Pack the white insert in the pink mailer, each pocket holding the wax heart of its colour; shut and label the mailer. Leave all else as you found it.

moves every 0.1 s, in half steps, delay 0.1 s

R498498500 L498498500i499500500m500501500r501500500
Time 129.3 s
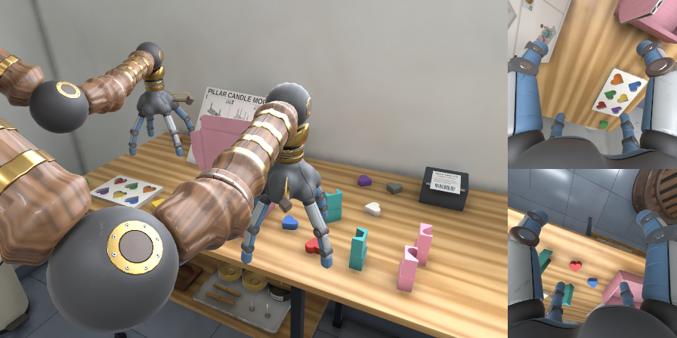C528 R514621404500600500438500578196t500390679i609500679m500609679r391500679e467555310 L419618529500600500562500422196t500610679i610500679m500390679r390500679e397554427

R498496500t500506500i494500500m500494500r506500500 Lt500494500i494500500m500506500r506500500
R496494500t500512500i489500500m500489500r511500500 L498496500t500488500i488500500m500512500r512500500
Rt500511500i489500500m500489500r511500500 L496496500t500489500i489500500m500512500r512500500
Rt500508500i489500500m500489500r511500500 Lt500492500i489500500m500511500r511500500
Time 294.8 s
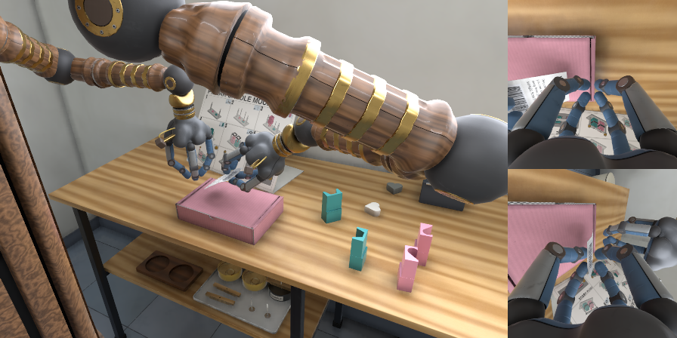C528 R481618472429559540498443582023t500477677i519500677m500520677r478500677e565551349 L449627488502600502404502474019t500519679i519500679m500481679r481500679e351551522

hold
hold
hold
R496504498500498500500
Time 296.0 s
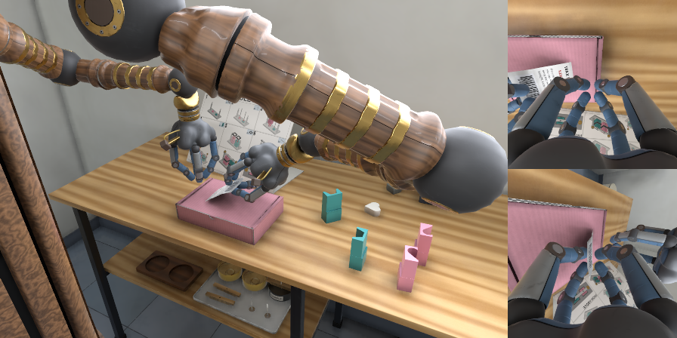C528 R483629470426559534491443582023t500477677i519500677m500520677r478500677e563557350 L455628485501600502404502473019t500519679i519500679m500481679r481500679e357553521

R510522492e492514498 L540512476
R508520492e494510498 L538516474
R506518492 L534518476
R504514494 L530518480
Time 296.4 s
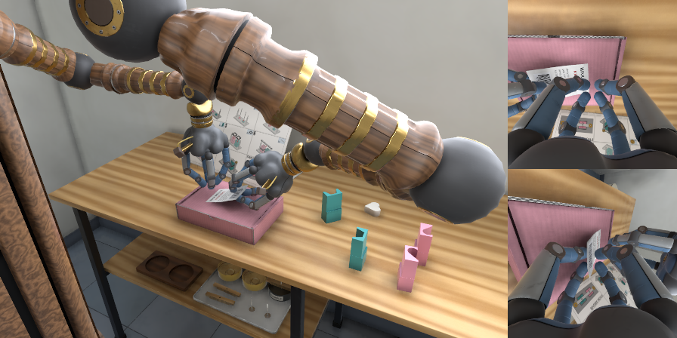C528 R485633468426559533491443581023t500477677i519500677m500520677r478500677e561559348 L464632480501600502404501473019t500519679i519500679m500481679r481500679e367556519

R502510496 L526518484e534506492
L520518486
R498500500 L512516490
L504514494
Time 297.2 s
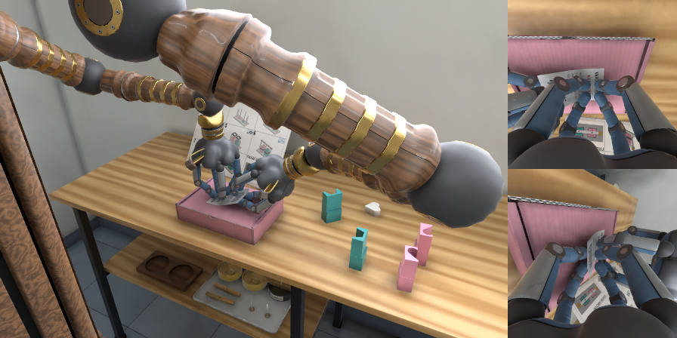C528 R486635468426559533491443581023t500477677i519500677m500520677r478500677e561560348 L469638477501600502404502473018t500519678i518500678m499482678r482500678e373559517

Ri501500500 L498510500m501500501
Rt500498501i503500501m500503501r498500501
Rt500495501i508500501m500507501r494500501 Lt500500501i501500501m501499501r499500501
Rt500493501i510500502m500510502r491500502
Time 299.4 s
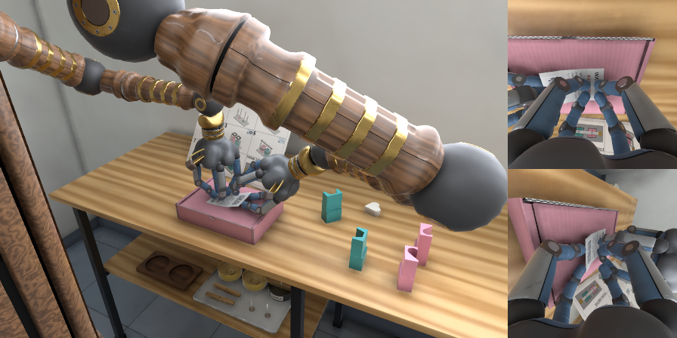C528 R490634466426559534491442581043t500469679i531500679m501531679r466500680e561559345 L469638477501600502404501473017t500518679i518500679m501482678r481500679e374559517

R508498494r498497501 Li503500501
R508498494r499498501 Lm500497502
R508498494r500499500 Lr497500502
R508496494r501499500
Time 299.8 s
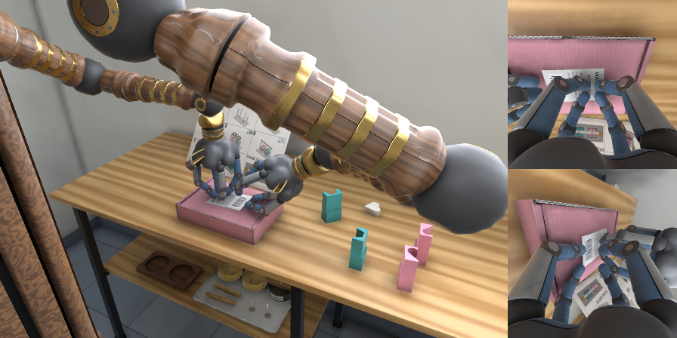C528 R492633465426559534491443581042t500469679i531500679m501531679r466498680e561559343 L469638477501600502404502473018t500519678i518500678m502482678r481500678e374559517

R506496494r502500499 Li503499502m499496502
R506496494r503502499 Lr497499502
R504496496
R502496498r502502499 Lt500502502m498496502
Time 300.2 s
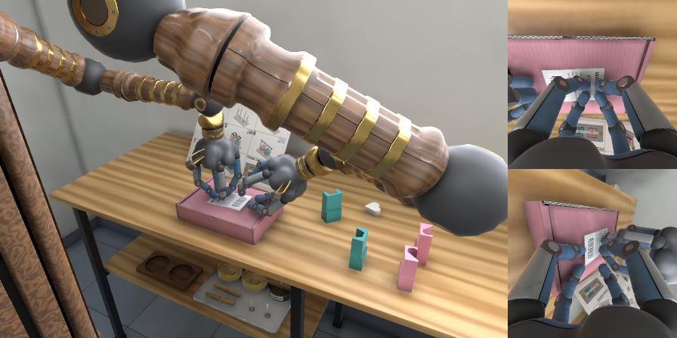C528 R494633463426559534491443581042t500469679i531500679m501531679r468499679e561558342 L469638477501600502404502473018t500519678i518500679m501482678r481501679e373559517

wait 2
Lm498496502
hold
R502496498e506492504 L498510500t500505501i505500502m497494502r495499502
R510490492 L498506500t500506501i506500502
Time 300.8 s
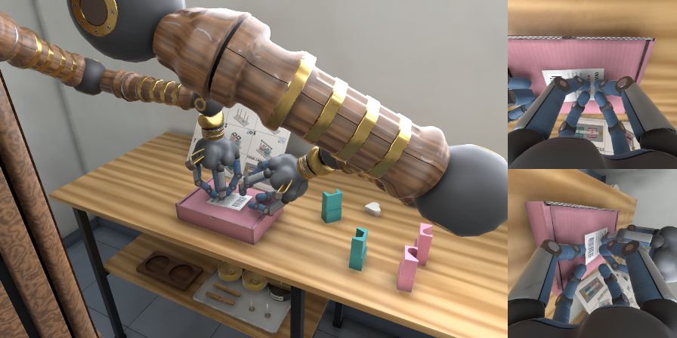C528 R494632463426559533491443581042t500469679i531500679m501531679r469500679e561557342 L469638477501600502404502473017t500518679i518500679m501481679r481500679e374559517

R520478486498500498500 L498502498500504500500r494499502
R532462478496500494500 L500496496500510500500m498494502
R542448474494502486500 L504492494500520500500i505500502
R546440470490504480500e536404486 L508492492500534500500t500498500i502500501m500499501r498500501
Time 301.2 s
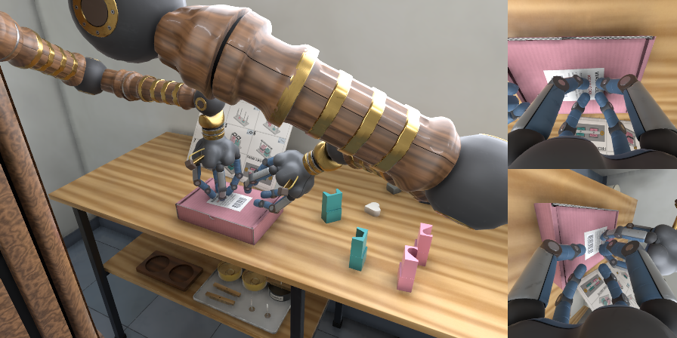C528 R501627460429562533490445583042t500469679i531500679m501531679r469500679e565548338 L470637476501600502402501478028t500524680i523500680m498476680r477500680e375557518

R546436466486506476500 L512494490500544500500t500497499i498500499m502503499r502500499
R546434468484506472500 L514496490502552500500i496500498m502504498r503501498e534466510
R544436470484506472500 L516500488500556500500e536464508
R538444474486504474500 L516500488500556502500r502500499
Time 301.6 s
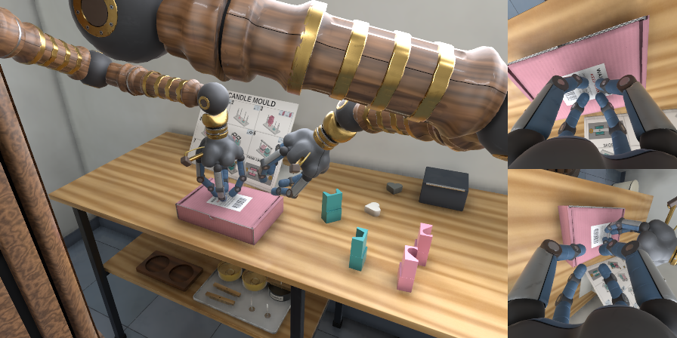C528 R512613453444578529484456588042t500469679i531500679m501531679r469500679e572521336 L473637474501600502401501513023t500521679i522500679m500478679r478500679e381551520

R530456478490504480500 L514504488500550502500r501500500
R520470486494504486500 L510508492500540500500m500501500
R510484492496502492500 L506510494500526498500
L502510496500512498500
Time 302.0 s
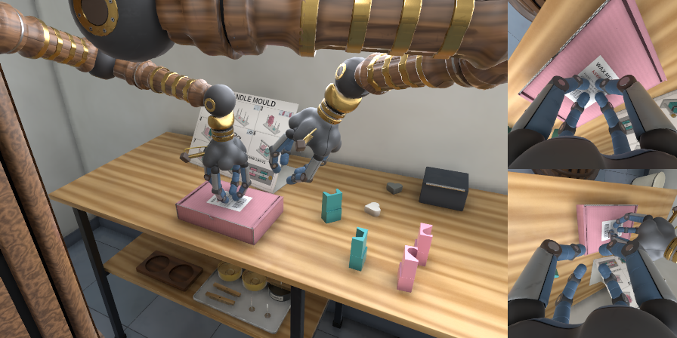C528 R519605449456586525482464592042t500469679i531500679m501531679r469500679e573508336 L477638473501600502411500546022t500521679i521500679m500479679r480501679e386547520

L500514498500504500500
R498500500 L500516498500502500500
L498518498r499498501
Lt500500501
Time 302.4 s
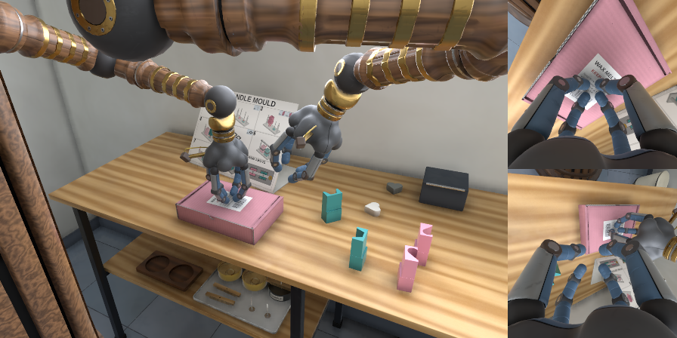C528 R519605449457587524481465592042t500469679i531500679m501531679r469500679e573508337 L477638472501600503413499550021t500521678i520500678m499480678r480501678e387547520

Lm501499501
Li501499501
Lt500500501r498498501
L498514498t500507501i508500501m501492501r491498501
L498512498t500514501i515500501m501484501r484498501
L498508498t500517500i524500501m501476501r476498501
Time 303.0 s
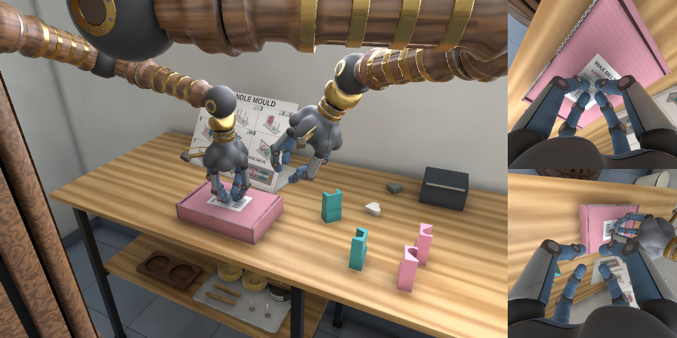C528 R519605449456587524481465592042t500469679i531500679m501531679r469500679e573508337 L477638472501600502413499550026t500523677i523500677m500477677r477500677e387547520

Lt500527501i530500501m501470501r470499501
Lt500528499i533500499m500467499r467500499
Lt500533498i533500498m500466498r469500498
Lt500528498m500472498r475501498
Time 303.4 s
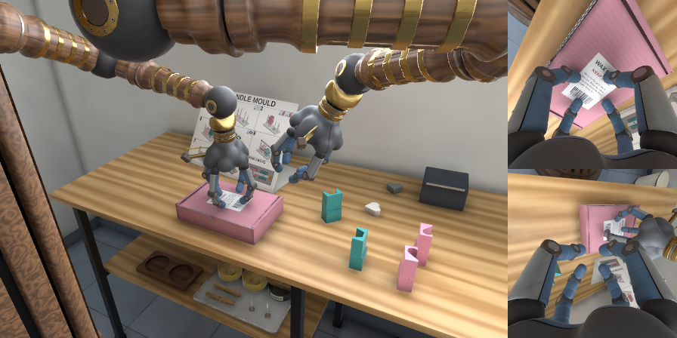C528 R519605449456587524481465592042t500469679i531500679m501531679r469500679e573508336 L477639472501600502413500550094t500556676i558500677m500443676r442499677e387547520

L498506500t500512500i508500500m500488500r490501500
Lt500486501i484500501m500516501r514501501
L498506500t500472499i469500497m500534497r530501497
L496508500t500469495i460500491m500542491r540500492
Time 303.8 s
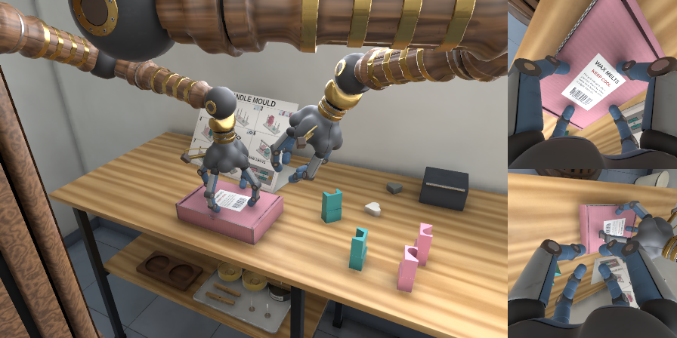C528 R519605449456587524481465592042t500469679i531500679m501531679r469500679e573508336 L477639472501600502413500550101t500559677i561500677m501439677r439500676e386547520

hold
Lt500483496i494500499m499524494r506500499
Lt500490498i513500506m499515498r487500506
Lt500493499i519500507m499511499r481500507
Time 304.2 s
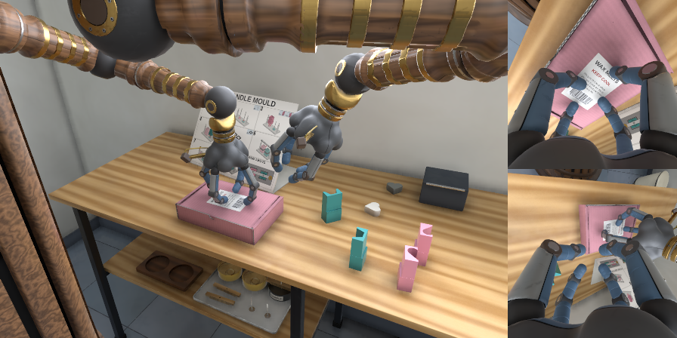C528 R519605449456587524481465592042t500469679i531500679m501531679r469500679e573508337 L477638472501600502413500550092t500556678i531500671m501444677r469500671e386547520

Lt500496500i517500505m499507500r484500505
Lt500497500i512500503m499505500r489500502
Lt500498500i508500502m499503500r492500501
Lt500499500i506500501m499502500r494500501
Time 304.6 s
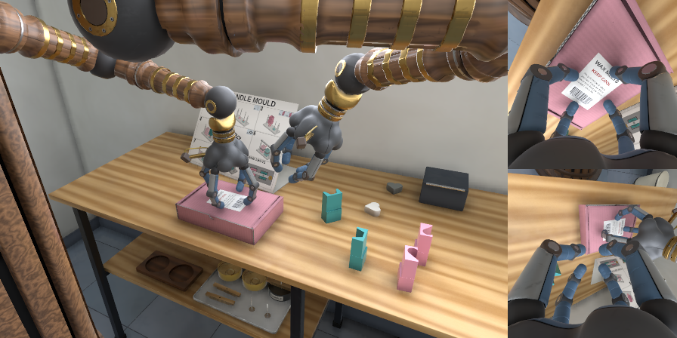C528 R519605449456587524481465592042t500469679i531500679m501531679r469500679e573508337 L477638472501600502413500550093t500556678i551500677m501444677r449500677e386547520

L498498500t500500501m499501501r496500501
L496496500t500502501i506500501m499498501r494500501
L492484500t500505500i507500501m500495501r493500501
L482466502t500505500i507500501r493500501
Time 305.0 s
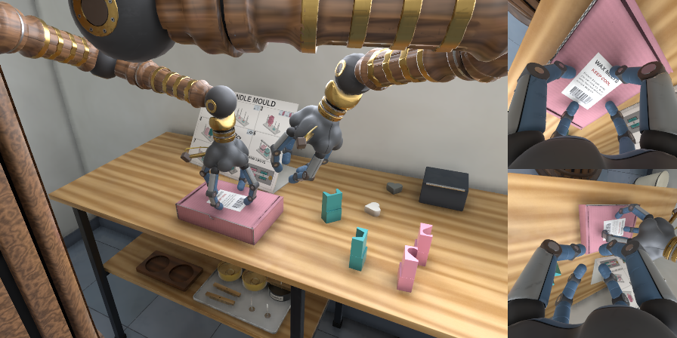C528 R519605449456587524481465592042t500469679i531500679m501531679r469500679e573508336 L477637472501600502413500550097t500558679i557500678m500442678r443500678e386547520

L466450510m500496500
R496498498 L444444516m500498500
L422444523e428464527
L404446529e410460527
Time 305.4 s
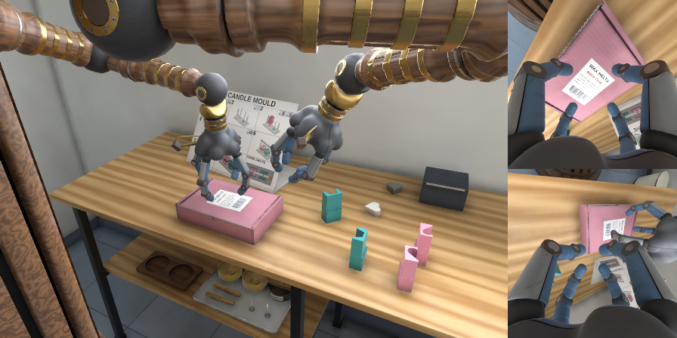C528 R519605449456587524481465592042t500469679i531500679m501531679r469500679e573508336 L466626476502600502413500549103t500561679i562500679m500439679r439500679e374541525

L396448531e396460523
L394448531e390460517
L394448533e386456511
L392448531e384454503
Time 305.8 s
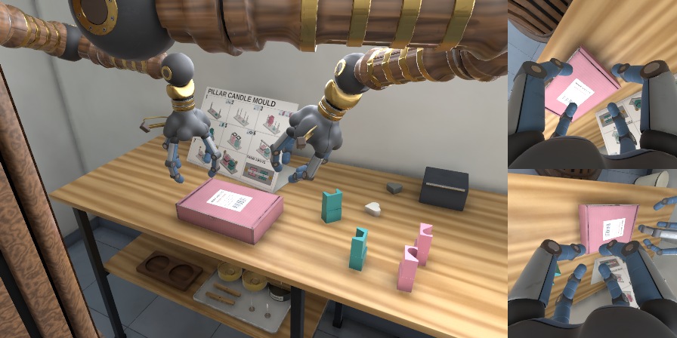C528 R519605449456587524481465592042t500469679i531500679m501531679r469500679e573508336 L446616482502600502413501550103t500561679i562500679m500439679r438500679e350532528

L398450531
L408454529
L426464521
L450476516
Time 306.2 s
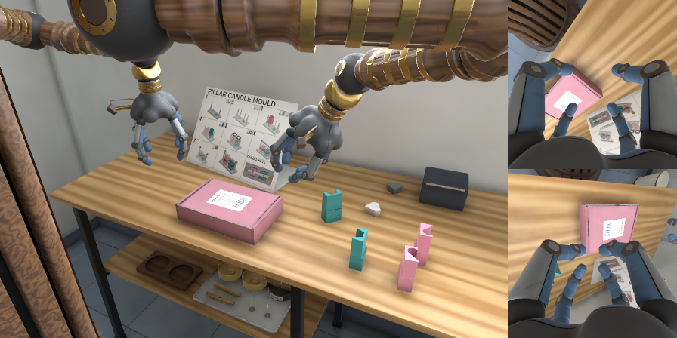C528 R519605449456587524481465592042t500469679i531500679m501531679r469500679e573508336 L424604488502600502413501550103t500561679i562500679m500439679r438500679e326523526

L472486508
L488494504
hold
hold
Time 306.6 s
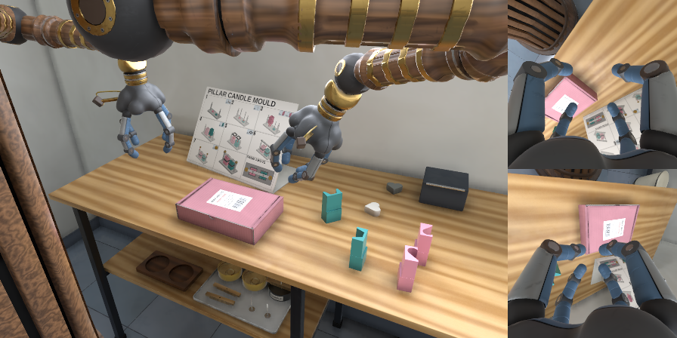C528 R519605449456587524481465592042t500469679i531500679m501531679r469500679e573508336 L420603490501600502413500549103t500561679i562500679m500439679r438500679e322521525

hold
hold
hold
hold
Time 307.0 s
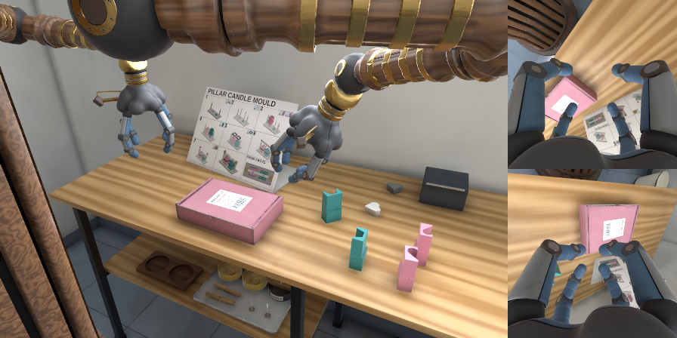C528 R519605449456587524481465592042t500469679i531500679m501531679r469500679e573508336 L420603490501600502413500549103t500561679i562500679m500439679r438500679e323521525

hold
hold
hold
hold
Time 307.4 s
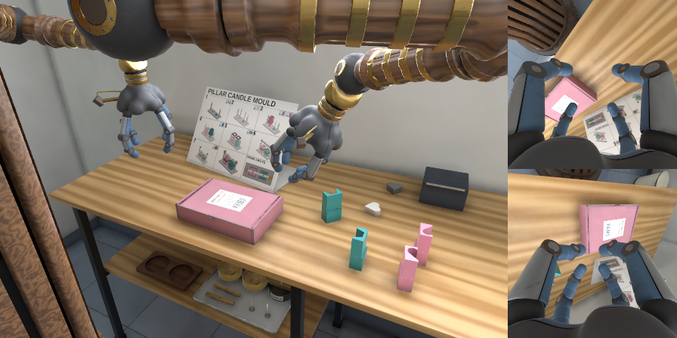C528 R519605449456587524481465592042t500469679i531500679m501531679r469500679e573508336 L420603490501600502413500549103t500561679i562500679m500439679r438500679e323521525

hold
hold
hold
hold
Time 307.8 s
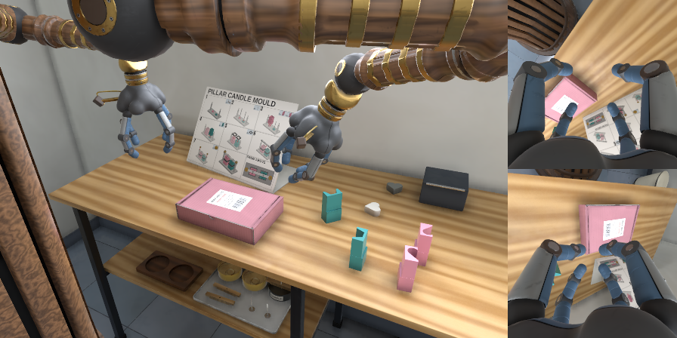C528 R519605449456587524481465592042t500469679i531500679m501531679r469500679e573508336 L420603490501600502413500549103t500561679i562500679m500439679r438500679e323521525

done
